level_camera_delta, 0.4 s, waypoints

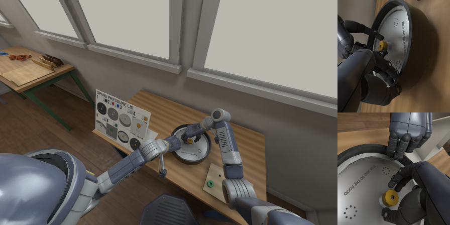R 130 610 323, 1 100 0, -100 1 -1, 38, tips 15 20 124, 24 73 125, 6 73 125, -10 40 66, -22 40 59. L 17 613 286, -12 91 40, -96 0 -29, 0, tips 15 -40 124, 23 -55 125, 7 -53 125, -10 -43 56, -22 -42 51. Base. Camera 1557, 0 74 67, 100 0 0

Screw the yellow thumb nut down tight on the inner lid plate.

R498499500500408500501t500499500i500500500m500500500r500500500l501499501 L500500500t501482492i498507498m498510494r500501500l501501500 B500500500
